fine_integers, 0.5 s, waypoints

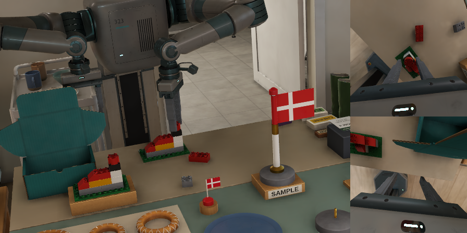R 403 -285 140, 1 0 -100, -13 -99 0, 80. L 543 -24 102, 0 0 -100, 79 -61 0, 50. Base. Camera 2251 -619 832, -88 31 -36, 37 92 -10
40253,-28478,13985,31306,-2001,88,8044,54314,-2406,10160,28157,13927,20,5045,0,0,0

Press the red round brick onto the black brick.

40264,-28479,13969,31307,-2001,82,8044,54250,-1893,12102,28166,13927,23,5850,-3,0,2
